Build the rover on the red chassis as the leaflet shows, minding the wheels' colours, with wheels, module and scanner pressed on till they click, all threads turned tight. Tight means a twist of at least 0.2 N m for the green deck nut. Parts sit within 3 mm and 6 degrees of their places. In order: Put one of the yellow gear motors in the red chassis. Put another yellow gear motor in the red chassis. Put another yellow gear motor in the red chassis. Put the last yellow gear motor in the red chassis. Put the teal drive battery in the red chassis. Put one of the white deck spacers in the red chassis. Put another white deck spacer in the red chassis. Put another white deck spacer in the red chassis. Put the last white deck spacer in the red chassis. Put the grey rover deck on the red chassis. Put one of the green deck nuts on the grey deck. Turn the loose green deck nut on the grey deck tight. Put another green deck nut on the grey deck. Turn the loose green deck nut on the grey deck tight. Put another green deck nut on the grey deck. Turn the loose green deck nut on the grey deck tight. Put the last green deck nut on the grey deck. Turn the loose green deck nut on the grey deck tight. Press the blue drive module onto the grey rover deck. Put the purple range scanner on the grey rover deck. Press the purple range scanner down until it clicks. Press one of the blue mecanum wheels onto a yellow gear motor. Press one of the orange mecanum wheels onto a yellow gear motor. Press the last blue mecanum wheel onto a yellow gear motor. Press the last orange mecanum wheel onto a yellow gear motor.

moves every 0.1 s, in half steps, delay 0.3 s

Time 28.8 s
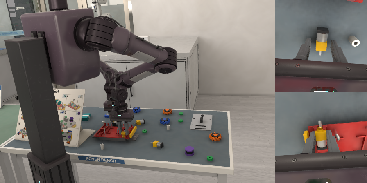C519 R467664555500600500404500529027e521563515 L452672609500600500402500522041e404548629

hold
hold
R500472498 L497474493
R500428498e518466505 L492432485502502500500
R513410492500488500500 L483412465502504500500
R533422481500468500500 L467426434500506502500e486464510
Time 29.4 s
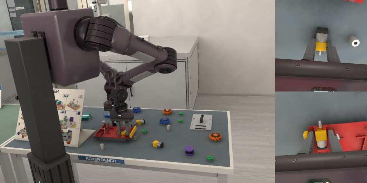C519 R467664555500600500404500529031e521563515 L452671609500600499402500522023e404548629

R555452472500450500500 L458444417500506502500e493478505
R572484466500436500500 L457452411500508500500e498488502
R576504463500430500500 L467480426500508500500
R576508463500428500500 L480528457
R576508465500428500500 L491542478
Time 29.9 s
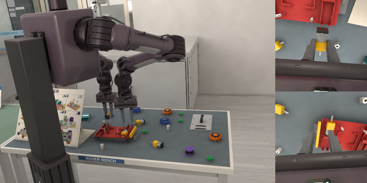C519 R476646551500600500400500500031e530551510 L444652594500600500404500526023e398539632

R576508465500428500500e520462444 L495524493
R574514465500430500500
R570526466500432500500
R551544473500450500500
R522564487500476498500
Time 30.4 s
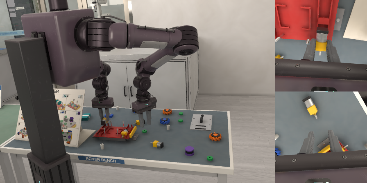C519 R498648541499600500423500437031e538541493 L440657585500600500404500529023e401543631

R505558497
R498528502
L498498500
hold
hold
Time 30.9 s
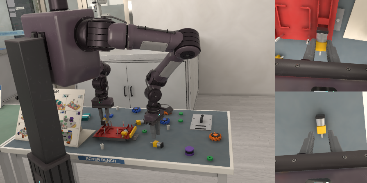C519 R507661537500600500445500417031e538544488 L440657585500600500404500529023e401543631

hold
R500498500500500500513 L498502498495500493500
L498504498488500488500e446506506
L494504497486498486500e428512505
L492506497488498484500
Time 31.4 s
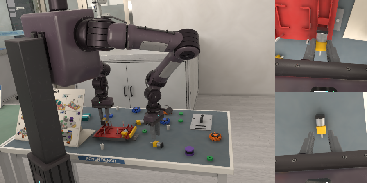C519 R507662537500600500445500417031e538544488 L441656585500600500404501529023e401543631

L496508497490498484500e443508500
L498510500492498487500e452512495
L500508502e468510497
L501506504e486510498
L502508502502500498500
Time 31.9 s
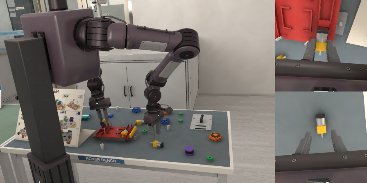C519 R507661537500600500445500417044e538544488 L440659585514598489405517527023e384546632

L498510500504500499500
L496508499506500499500
L494504499506500499500
L494504497506500503500
L497508495509500509500
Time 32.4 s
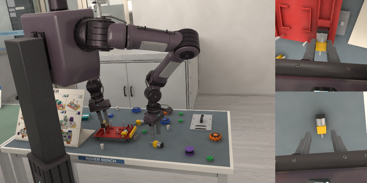C519 R507661537500600500445500417044e538544488 L440661585516598489406519527023e380548631

L499512496511500522500
L501512496510500530500
L503508496507500519500
hold
R496498497 L498498498500500500500
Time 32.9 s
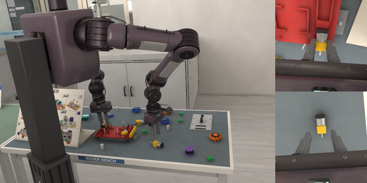C519 R507661537500600500445500417044e538544488 L439663585506600497404506528023e388551631

hold
hold
R498522498
R498544498e491522521
R496544497
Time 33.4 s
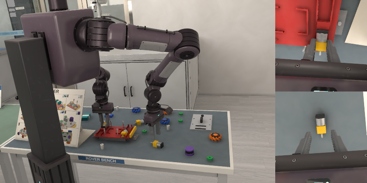C519 R507661537500600500445500417044e538544488 L440664585500600500404500528023e395553629

R498534500e491528507
R498518500
hold
hold
R498500498
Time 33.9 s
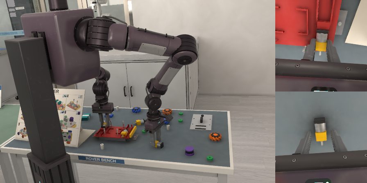C519 R507671537500600500445500417044e536550491 L440664585500600499404500528023e395553629

R498500498500500500460 L500500500500500500510
R498498498500500500460 L500500500500500500508
R500498498500500500460
hold
R498500500500500500471
hold
R498492500500502500500 L498492498
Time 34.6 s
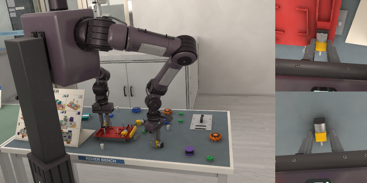C519 R507671537500600500445500417029e536550490 L440664585500600499404500528025e395553629

R493458505500506500500 L498458498
R486426514500514498500 L496422499
R469432534500532498500 L484412510e477446517
R452454551500552500500 L472420524e459444516
R442470562500560500500 L453444544
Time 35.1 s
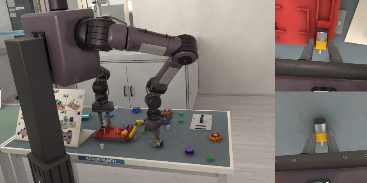C519 R506668537499600500443500418023e537549490 L440660585500600499404500528031e395551630

R440476566500562500500e476522567 L437468559
R440478566500562500500e472520569 L430480564
R440478566500564500500e468522566 L430482564
R440478562500564500500e462524563 L430482562
R442478562500562500500e458522563 L432482563
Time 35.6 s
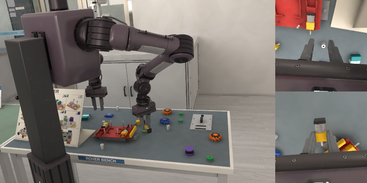C519 R494655552500600500412500453023e534550500 L431642594500600499404500528031e377538633

R444482562502562500500e455508568 L434482563
R449492557502560500500e456498566 L434486561
R468520538502538500500e463510543 L441502556
R488546512500514500500e475524517 L451518545502500500500
R500536498e487518504 L472516524
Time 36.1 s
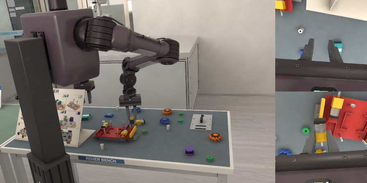C519 R478650570500600500401500511023e523555519 L411637612500600499404500528031e348532624

hold
R503500496502500500500
hold
hold
R498502498498500516500
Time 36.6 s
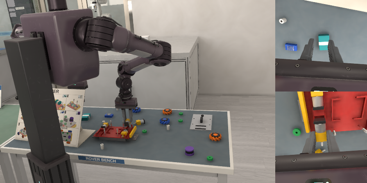C519 R473656576500600500404500529023e518558524 L401640623500600500404500528031e338531617

R501508496496502530500
R505512497498502528500
R505512497501500520500
R502508500
R499504504
